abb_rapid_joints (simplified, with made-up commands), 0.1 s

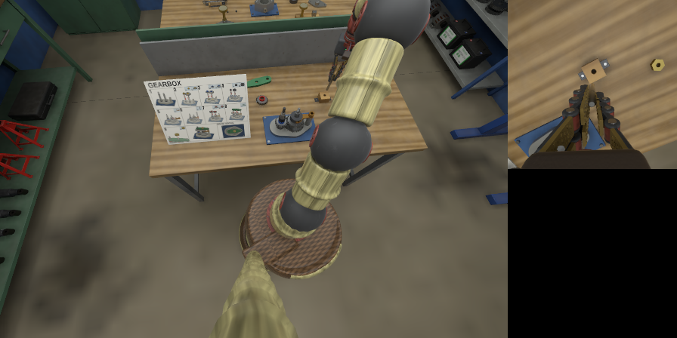R joints 49 29 18 72 0 60 -1, 486 -520 179, 1 -1 -100, -74 -68 0, 9. Torso joints 196. Camera 27 157 842, 31 -17 -93, -47 -88 0
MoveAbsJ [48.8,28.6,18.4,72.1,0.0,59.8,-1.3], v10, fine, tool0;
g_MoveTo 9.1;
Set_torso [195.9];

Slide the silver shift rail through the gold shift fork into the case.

MoveAbsJ [47.9,21.3,19.7,78.6,-0.2,59.9,-1.3], v400, fine, tool0;
g_MoveTo 0.0;
